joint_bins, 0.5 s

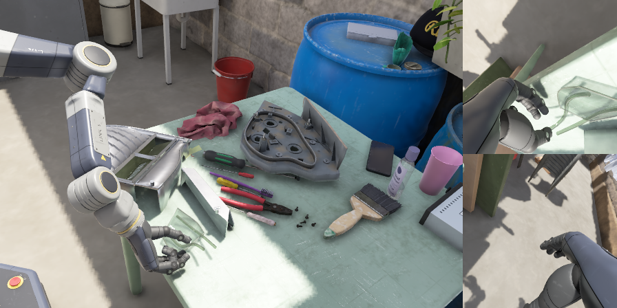R joints -82 56 44 101 -60 -97 9, 421 75 261, 0 0 -100, 100 0 0, 96, tips 15 -12 123, 21 106 124, 4 106 125, -13 107 122, -28 104 102. L joints 83 66 -111 91 25 -62 -53, 438 526 49, 20 90 -38, -36 43 83, 18, tips 15 -30 125, 24 -63 125, 7 -64 125, -10 -40 66, -21 -39 59. Torso joints 533. Camera 881 273 715, -61 49 -62, 58 81 8

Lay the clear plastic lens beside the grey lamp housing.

128 128 128 128 128 128 128 255 128 128 128 128 128 128 128 128 128 128 128 128 128 128 128 128 128 129 109 134 145 117 47 128 128 128 128 128 128 128 128 128 128 128 128 128 128 128 128
